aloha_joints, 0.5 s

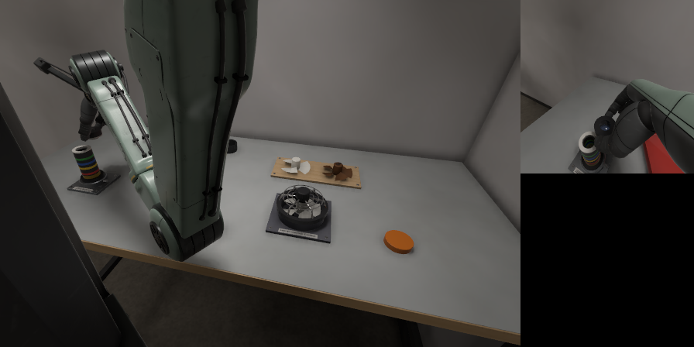R joints -87 8 123 -8 -83 56, 102 568 1023, -36 44 -82, 77 64 1, 24, tips 19 26 149, 20 84 150, 8 54 76, -13 51 67. Torso joints 686. Base. Camera -69 -213 1312, 62 57 -54, 69 -73 1
[-1.516, 0.143, 2.151, -0.137, -1.446, 0.983, 0.21, 0.019, 0.026, 0.149, 0.020, 0.084, 0.150, 0.008, 0.054, 0.076, -0.013, 0.051, 0.067, 0.686, 0.000, 0.000, 0.000]

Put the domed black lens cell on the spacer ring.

[-1.533, 0.095, 2.194, -0.139, -1.447, 0.985, 0.07, 0.020, 0.038, 0.147, 0.021, 0.072, 0.147, 0.008, 0.054, 0.076, -0.013, 0.051, 0.068, 0.686, 0.000, 0.000, 0.000]
